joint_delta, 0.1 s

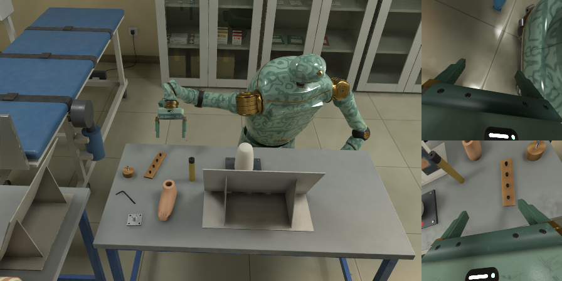R joints -37 25 112 118 135 -108 -156, 221 -620 816, 63 -20 -75, -41 -90 -11, 110. L joints 48 37 -86 96 55 -42 -28, 338 69 305, -8 -50 -86, -98 17 -1, 110. Torso joints 24. Base. Camera 1560 -873 1868, -74 25 -62, 31 95 1

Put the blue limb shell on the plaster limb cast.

R498412490495557472477500 B500500500
